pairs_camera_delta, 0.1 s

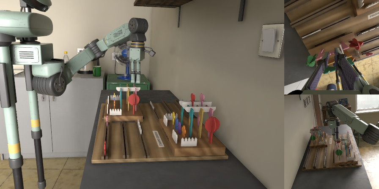R -26 -74 1109, -4 97 24, -27 22 -94, 16. Base. Camera 386, 3 -97 -25

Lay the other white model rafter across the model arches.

position x=+17 y=-1 z=+18 rotation rx=-0.3 ry=+15.5 rz=+4.0 | base forward=+0 left=+0 turn_left=+0.0
